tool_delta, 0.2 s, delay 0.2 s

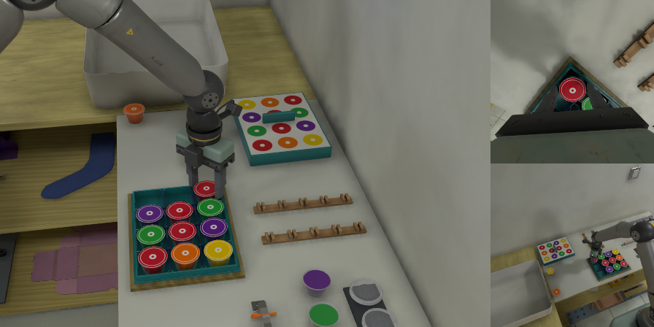R -73 799 984, 0 100 0, 82 0 -58, 57. Camera 843, 1 60 80, 100 -1 0

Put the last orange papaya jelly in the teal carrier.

R501496483500500500500
